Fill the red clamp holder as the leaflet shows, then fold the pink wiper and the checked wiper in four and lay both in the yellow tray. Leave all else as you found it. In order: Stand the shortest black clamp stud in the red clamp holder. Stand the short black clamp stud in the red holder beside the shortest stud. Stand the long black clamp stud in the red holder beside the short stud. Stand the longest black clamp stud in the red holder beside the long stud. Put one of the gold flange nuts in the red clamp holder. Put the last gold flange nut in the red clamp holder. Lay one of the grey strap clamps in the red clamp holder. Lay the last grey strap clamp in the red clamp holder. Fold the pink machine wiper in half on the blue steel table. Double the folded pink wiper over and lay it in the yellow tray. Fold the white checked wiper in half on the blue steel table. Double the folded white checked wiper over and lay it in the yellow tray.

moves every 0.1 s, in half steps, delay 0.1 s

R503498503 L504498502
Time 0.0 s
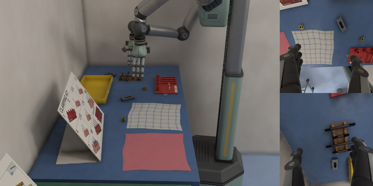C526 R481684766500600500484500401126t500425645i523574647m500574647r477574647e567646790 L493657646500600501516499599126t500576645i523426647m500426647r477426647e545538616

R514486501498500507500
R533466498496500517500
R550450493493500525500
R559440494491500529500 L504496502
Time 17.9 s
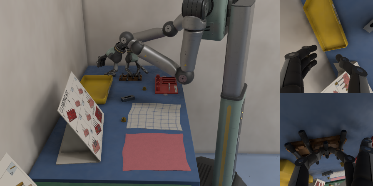C526 R479707754509592462599489497005t500488644i523594637m500511646r477594637e541624738 L443661663444580522565559452049t500534645i523467647m500467647r477467647e552657625

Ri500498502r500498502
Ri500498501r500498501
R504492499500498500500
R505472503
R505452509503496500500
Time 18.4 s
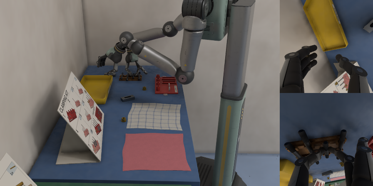C526 R479707754509592462599489498005t500488644i523587641m500511646r477587641e541624738 L443661663444580522565559452049t500534645i523467647m500467647r477467647e552657625

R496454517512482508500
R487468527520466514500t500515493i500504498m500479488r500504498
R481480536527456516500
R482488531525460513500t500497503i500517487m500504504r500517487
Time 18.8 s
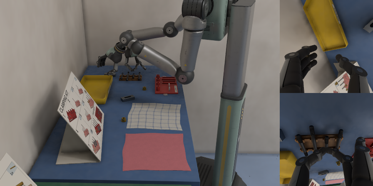C526 R477699758508596472599494511000t500492642i523585642m500504643r477585642e543626739 L443661663444580522565559452049t500534645i523467647m500467647r477467647e552657625

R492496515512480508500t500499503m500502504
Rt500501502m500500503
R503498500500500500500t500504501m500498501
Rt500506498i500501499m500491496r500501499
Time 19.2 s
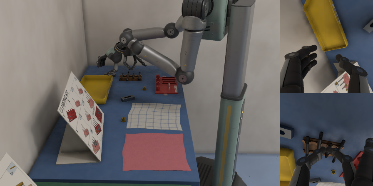C526 R474698762506598484596499528000t500490645i523601631m500507647r477601631e544627738 L443661663444580522565559452049t500534645i523467647m500467647r477467647e552657625

Rt500514493i500496503m500479488r500496503
Rt500513494i500494505m500480490r500494505
Rt500507497i500494505m500488495r500494505
R507498496495508497500t500503497i500497502m500493496r500497502
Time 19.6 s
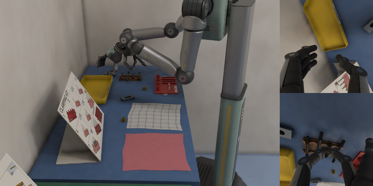C526 R474698762507598484596498528000t500493645i523598633m500505646r477598633e543626738 L443661663444580522565559452049t500534645i523467647m500467647r477467647e552657625

R509498492488520495500t500495499i500502498m500503499r500502498
R512496489483528493500t500488500i500506495m500512500r500506495
R514494488484528490500t500488500i500507495m500514501r500507495
R514492488482528489500
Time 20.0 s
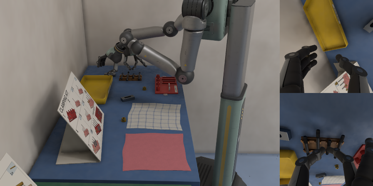C526 R476697760508596473599496513006t500486644i523600632m500511646r477600632e542625739 L443661663444580522565559452049t500534645i523467647m500467647r477467647e552657625

R514492488482528489500
R512494492488518492500m500502500
R507496496495508497500
Ri500502498r500502498
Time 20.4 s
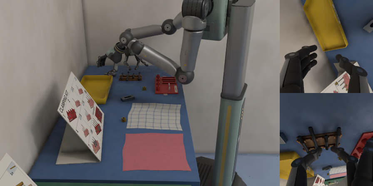C526 R478697758509592462599489498022t500479644i523601631m500519647r477601631e540622741 L443661663444580522565559452049t500534645i523467647m500467647r477467647e552657625

Rt500501501m500499500
R504498499
R506514495t500501500
R509536489
R511544485500502500500
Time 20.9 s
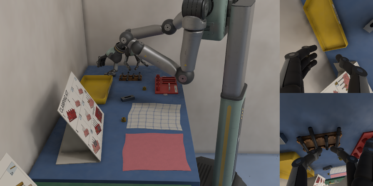C526 R478698758509592462599489497020t500480645i523601631m500518647r477601631e540622741 L443661663444580522565559452049t500534645i523467647m500467647r477467647e552657625

R510540484
R506526489
R505510493
hold
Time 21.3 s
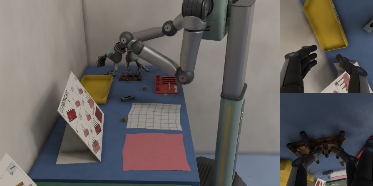C526 R479707755509592462599489496020t500480645i523601631m500518647r477601631e541624738 L443661663444580522565559452049t500534645i523467647m500467647r477467647e552657625

hold
R503498500
Rt500502500i500502498m500497500r500502498
Rt500504500m500494499
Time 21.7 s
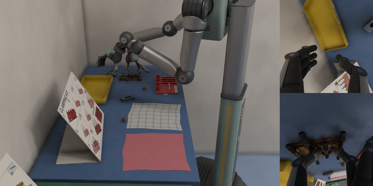C526 R479707755508592462599489496020t500480645i523601631m500518647r477601631e541624738 L443661663444580522565559452049t500534645i523467647m500467647r477467647e552657625

Rt500504500
Rt500499500i500502498m500495500r500502498
Rm500496500
Rm500496500
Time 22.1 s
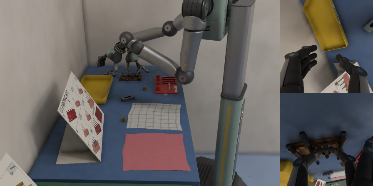C526 R479707754508592462599489496013t500482645i523600631m500512647r477600631e541624738 L443661663444580522565559452049t500534645i523467647m500467647r477467647e552657625

Rm500495500
Rt500501500m500499500
Rt500507498i500501499m500491496r500501499
Rt500514495i500499501m500481490r500499501
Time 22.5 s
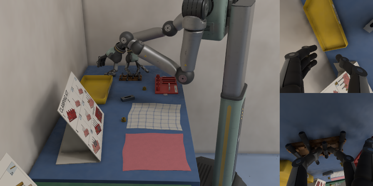C526 R479707755508592462599489496011t500481645i523600632m500510647r477600632e541624738 L443661663444580522565559452049t500534645i523467647m500467647r477467647e552657625

Rt500520491i500496504m500471483r500496504
Rt500515493i500493505m500477487r500493505
Rt500508497i500492506m500487494r500492506
Rt500506498i500493505m500489495r500493505
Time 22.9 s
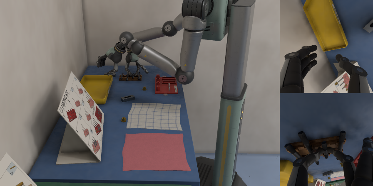C526 R479707754508592462599489496006t500484644i523594636m500508646r477594636e541624738 L443661663444580522565559452049t500534645i523467647m500467647r477467647e552657625

Ri500493504r500493504
Ri500495503r500495503
Rt500507497i500495503r500495503
R503496500t500508497i500494503m500487494r500494503
R503492500
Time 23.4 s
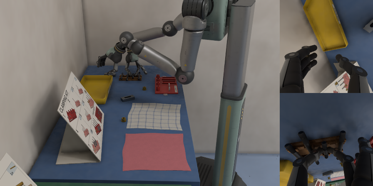C526 R479707755508592462599489496007t500483644i523586641m500508646r477586641e541624738 L443661663444580522565559452049t500534645i523467647m500467647r477467647e552657625

R503486500
R504478502i500497501r500497501
R506472500i500497501r500497501
R504462499t500509497i500497501r500497501
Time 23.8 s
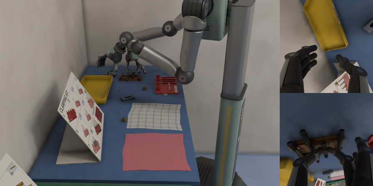C526 R479705755508592462599490496006t500483644i523580644m500508646r477580644e541624738 L443661663444580522565559452049t500534645i523467647m500467647r477467647e552657625

R503462497t500511495m500483491
R503476500t500513494m500480489
Rt500516493m500477487
R504496499t500517492m500474484
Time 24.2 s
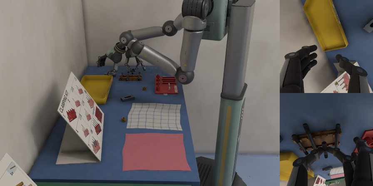C526 R479698755508592462599490496006t500484644i523578645m500508646r477578645e541623739 L443661663444580522565559452049t500534645i523467647m500467647r477467647e552657625

Rt500519491m500471482
hold
R505494503501496502500
R505488514505490503500
R501486531508480506500
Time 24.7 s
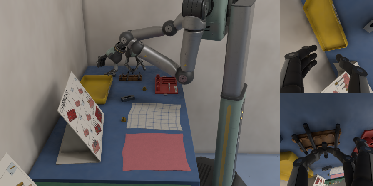C526 R479698755508592463599490497005t500484644i523578645m500507645r477578645e541624740 L443661663444580522565559452049t500534645i523467647m500467647r477467647e552657625

R498498555514466509500
R492512573519456515500
R485518580523450520500
R476516582525450523500
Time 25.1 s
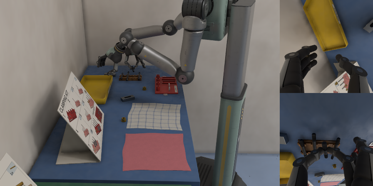C526 R478698766509596474598496520005t500484644i523578645m500507645r477578645e542623743 L443661663444580522565559452049t500534645i523467647m500467647r477467647e552657625

R469512580528450523500
R468506573531454523500
R475496554533462522500
R486490533534468518500
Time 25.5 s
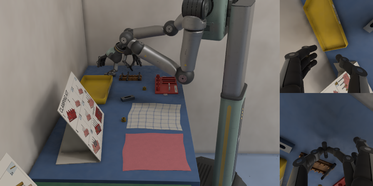C526 R471702784499600496584503554005t500484644i523578645m500507645r477578645e544625744 L443661663444580522565559452049t500534645i523467647m500467647r477467647e552657625

R502482496530478511500
R517480459528486510500e556558470
R531484423532482515500e586576462
R545486405536476519500
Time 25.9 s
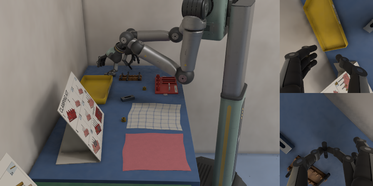C526 R470698785488598518572497569005t500484644i523578645m500507645r477578645e554637739 L443661663444580522565559452049t500534645i523467647m500467647r477467647e552657625

R556486406538468525500
R564486407538462528500
R572482406532460530500e661550468
R574482396525458531500e675534475
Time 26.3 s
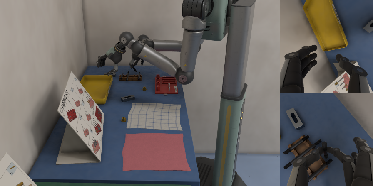C526 R480695765465586538556487582005t500484644i523578645m500507645r477578645e582653731 L443661663444580522565559452049t500534645i523467647m500467647r477467647e552657625

R568488390514456531500e671514483
R562494385504452531500e665496497
R557490386498448531500e652482519
R557482389496446532500e633470543
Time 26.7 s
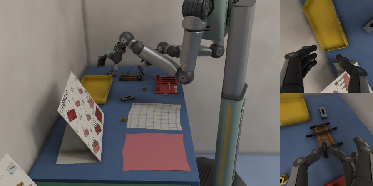C526 R494692741435569530530487595005t500484644i523578645m500507645r477578645e618657728 L443661663444580522565559452049t500534645i523467647m500467647r477467647e552657625

R558474396495446531500e612462567
R563470402492446531500e588458582
R569474405488450526500e570456583
R569482415487456519500
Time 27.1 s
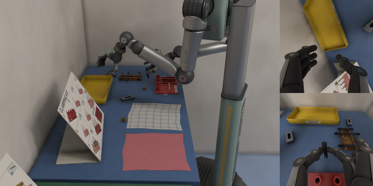C526 R506686717415552498493492599005t500484644i523578645m500507645r477578645e643649739 L443661663444580522565559452049t500534645i523467647m500467647r477467647e552657625

R558494436489466512500
R543508457491476505500
R521526479494486502500
R509534492
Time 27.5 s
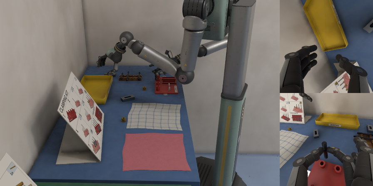C526 R518684702414543472468498595005t500484644i523578645m500507645r477578645e651642750 L443661663444580522565559452049t500534645i523467647m500467647r477467647e552657625

R504520499t500516493m500476486
Rt500510496i500498501m500484492r500498501
R503500500t500507497m500488494r500499501
Ri500499500
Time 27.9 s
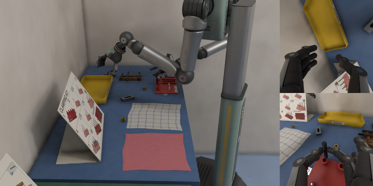C526 R519689701414542469466499594006t500484644i523577645m500508645r477577645e651642751 L443661663444580522565559452049t500534645i523467647m500467647r477467647e552657625

Rt500508497
Ri500501500
R499500498
R497500500
hold
R502498499
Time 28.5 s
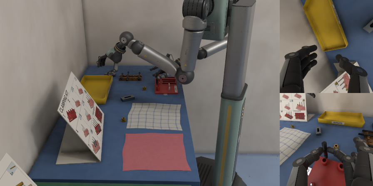C526 R519689701414542470466499594006t500484644i523577645m500508645r477577646e651643751 L443661663444580522565559452049t500534645i523467647m500467647r477467647e552657625

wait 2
R503500497
R506504495
R509506495498500501500
R509506495
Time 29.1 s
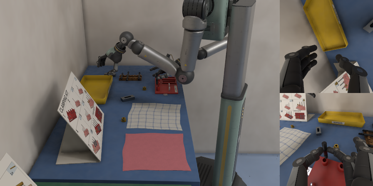C526 R519690701414542469466499594006t500484644i523577646m500508645r477577646e651643751 L443661663444580522565559452049t500534645i523467647m500467647r477467647e552657625

R509508495500500503500
R508508493
R506506495
R503506497
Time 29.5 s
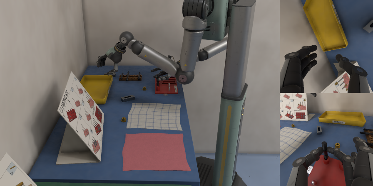C526 R521692700414540469466499594006t500484644i523577646m500508645r477577646e652642750 L443661663444580522565559452049t500534645i523467647m500467647r477467647e552657625

R503506500
R502506499
R502508499
R502510499
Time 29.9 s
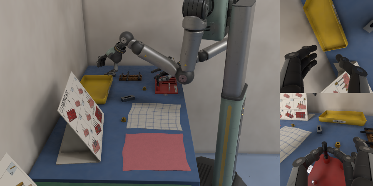C526 R521693699414540469466499594006t500484644i523577646m500508645r477577646e652643749 L443661663444580522565559452049t500534645i523467647m500467647r477467647e552657625

R502510499
R502508499
R502510499
R503510500
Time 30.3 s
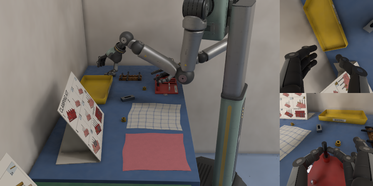C526 R521696699414540469466499594006t500484644i523577646m500508645r477577646e651643749 L443661663444580522565559452049t500534645i523467647m500467647r477467647e552657625

R503510500
R502510499
R502510499
R502510499
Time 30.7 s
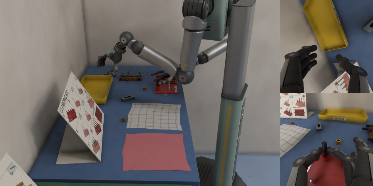C526 R521698699414540469466499594006t500484644i523577646m500508645r477577646e650643748 L443661663444580522565559452049t500534645i523467647m500467647r477467647e552657625

R502508499
R502504499
hold
hold
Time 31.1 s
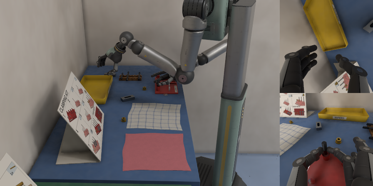C526 R521700699414540469466499594006t500484644i523577646m500508645r477577646e650644748 L443661663444580522565559452049t500534645i523467647m500467647r477467647e552657625

Lt500502501i500497501m500498501r500497501
Lt500511503i500481502m500489502r500481502
Lt500525504i500456497m500475503r500456497
Lt500536500i500441486m500466500r500441486
Lt500532498m500471498
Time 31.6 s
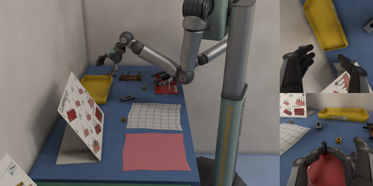C526 R521700699414540469466499594006t500484644i523577646m500508645r477577646e650644748 L443661663444580522565559452069t500543648i523449649m500457649r477449649e552657625

Lt500522496i500476488m500481497r500476488
Lt500510497i500488491r500488491
Lt500504498i500491493r500491493
hold
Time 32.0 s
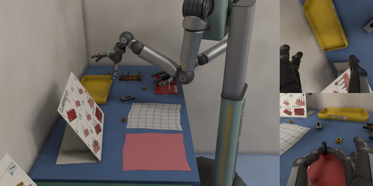C526 R521700699414540469466499594006t500484644i523577646m500508645r477577646e650644748 L443661663444580522565559452126t500574646i523404634m500427647r477404634e552657625

Rt500505498m500493497
Rt500501500m500499500
Rt500499500m500501500
Rt500499500
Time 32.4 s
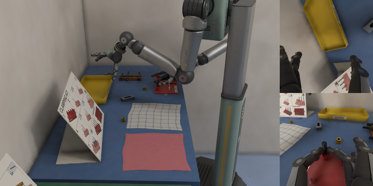C526 R521700699414540469466499594007t500483644i523577646m500509646r477577646e650644748 L443661663444580522565559452126t500575645i523397629m500426647r477397629e552657625

Rt500499500
Rt500498500m500501500
Rt500495500m500504500
Rt500493500i500512493m500510500r500513493
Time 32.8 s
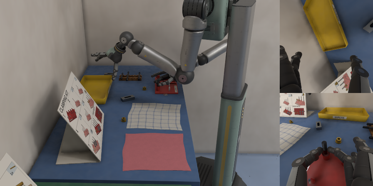C526 R521700699414540469466499594011t500481644i523577646m500510646r477577646e650644748 L443661663444580522565559452126t500575645i523397629m500426647r477397629e552657625

Rt500495500i500517490r500517490
Rt500498501i500517490m500506501r500517489
Ri500512492m500503501r500513491
R503498500t500502501i500509493r500510493
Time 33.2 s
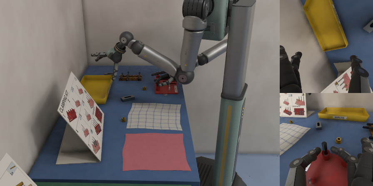C526 R521700699414540469466499594025t500476645i523593636m500519646r477593636e650644748 L443661663444580522565559452126t500575645i523397629m500426647r477397629e552657625

Rt500502500i500507494
Ri500505496r500504497
R511494504r500502498
R529482509i500502499
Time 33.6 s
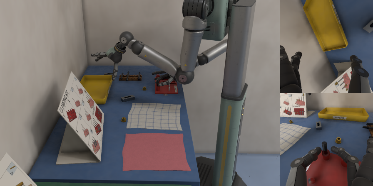C526 R521700700414540469466499594024t500478645i523601630m500520647r477602630e650644748 L443661663444580522565559452126t500575645i523397629m500426647r477397629e552657625

R534472515507500499500r500499501
R521466518520502498500r500503497
R503466519531502499500r500503497
R492470518534502497500
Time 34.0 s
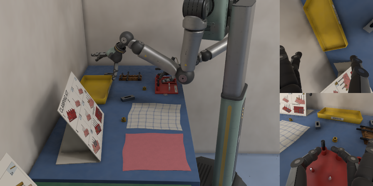C526 R527694703414544474467490594024t500478645i523603629m500520647r477601631e656640751 L444661663444580522565559452126t500575645i523397629m500426647r477397629e552657625

R486476515534500494500
R482478513535498491500r500503497
R476478513536496490500e476522479
R467480513535494488500e462528478
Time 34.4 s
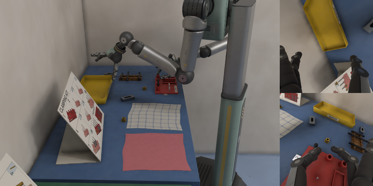C526 R523689707417554487465467588024t500478645i523603629m500520647r477600631e655641747 L443661663444580522565559452126t500575645i523397629m500426647r477397629e552657625

R448482514532492488500e441538475
R424484508529488488500
R413480507528484489500
R419468507522484489500
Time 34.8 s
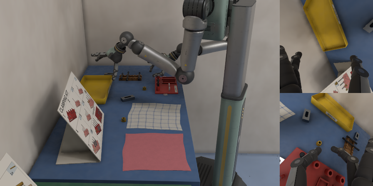C526 R509686710423563494455451575024t500478645i523603629m500520647r477600631e642649742 L443661663444580522565559452126t500575645i523397629m500426647r477397629e552657625

R434454507518486487500
R450442507517486483500
R466428506515486481500
R481412509517484480500
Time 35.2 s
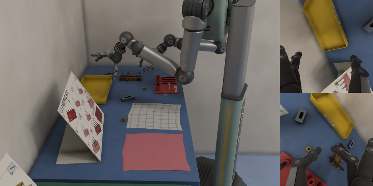C526 R496675712431572495441448562024t500478645i523603629m500520647r477600631e622655741 L443661663444580522565559452126t500575645i523397629m500426647r477397629e552657625

R497400505515484481500
R509394498511484485500
R521394490506484492500
R529396485503486497500
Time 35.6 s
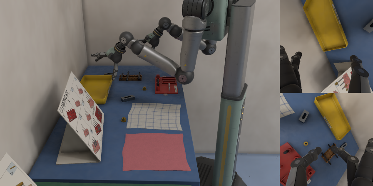C526 R495654712440580495428450548024t500478645i523603629m500520647r477600631e604656740 L443661663444580522565559452126t500575645i523397629m500426647r477397629e552657625

R532410482501488502500
R528432486500490503500e471498473
R520458493500492500500e483498475
R510480496e489498488
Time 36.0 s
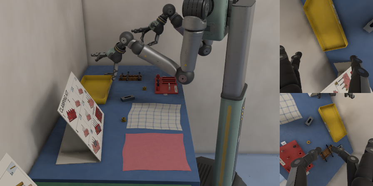C526 R501636709440580490425449541024t500478645i523603629m500520647r477600631e595656735 L443661663444580522565559452126t500575645i523397629m500426647r477397629e552657625

hold
hold
hold
B500498498
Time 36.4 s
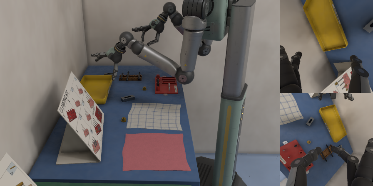C526 R502635709441580490424449541024t500478645i523603629m500520647r477600631e594655733 L443661663444580522565559452126t500575645i523397629m500426647r477397629e552656625

B499489493
B497476486
B495463478
B494453471
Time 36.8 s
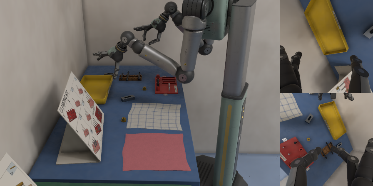C526 R506635716441580492425449543024t500478645i523603629m500520647r477600631e598655738 L446662672445580524564559451126t500575645i523397629m500426647r477397629e554656631

B493445466
B492440464
B492438462
B492440463
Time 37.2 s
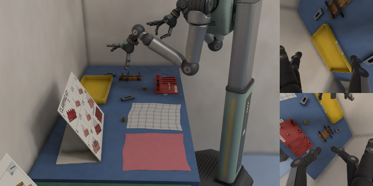C526 R526635748440580498430449551024t500478645i523603629m500520647r477600631e618656757 L462661711447580529558559444126t500575645i523397629m500426647r477397629e563656655

B492444465
B493450469
B495459474
B497470481
